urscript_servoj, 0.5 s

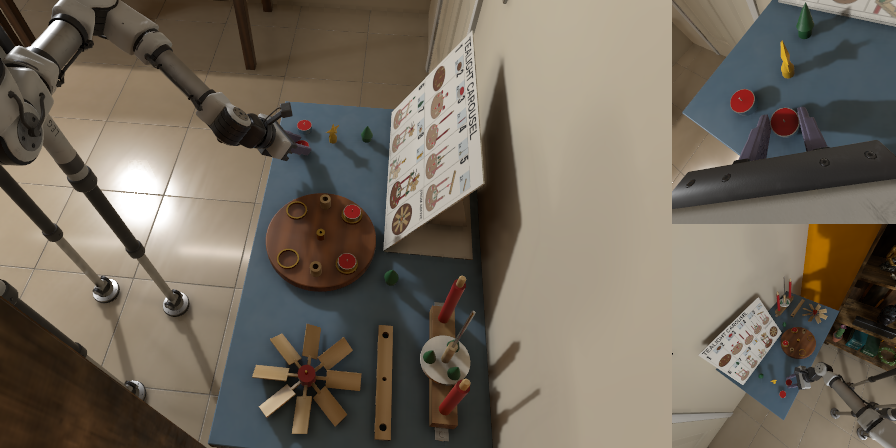R joints -103 90 120 122 -22 -60 83, 601 386 22, 46 54 -70, 76 -64 1, 37. Torso joints 678. Base. Camera 909 -384 940, -15 52 -84, 96 27 0
servoj([-1.8014, 1.5677, 2.0910, 2.1275, -0.3807, -1.0523, 1.4433])
rq_move(169)
set_torso([0.678])
set_base([0.000, 0.000, 0.0000])

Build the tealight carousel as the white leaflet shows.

servoj([-1.8114, 1.6306, 2.0538, 2.1826, -0.4317, -1.0428, 1.4704])
rq_move(179)
set_base([0.000, 0.000, 0.0001])
